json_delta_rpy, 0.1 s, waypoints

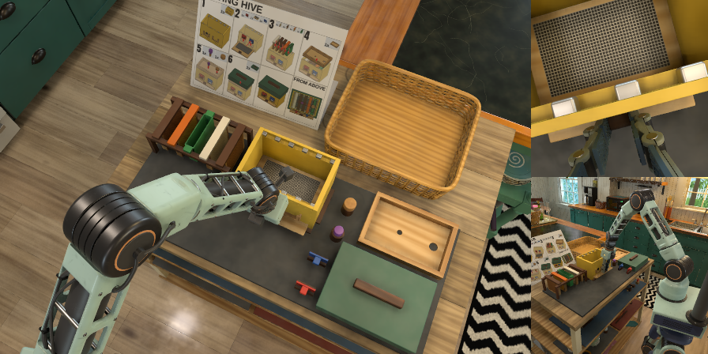R 507 -263 66, 19 -6 -98, -27 -96 1, 25. Base. Camera 123 -326 1131, 41 8 -91, 18 -98 0

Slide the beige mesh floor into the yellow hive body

{"arm": {"position": {"x": -0.1, "y": -0.3, "z": 0.3}, "rotation": {"roll": -0.2, "pitch": -0.1, "yaw": -0.1}, "grip": 0.28}, "base": {"forward": 0.2, "left": 0.5, "turn_left": 0.0}}
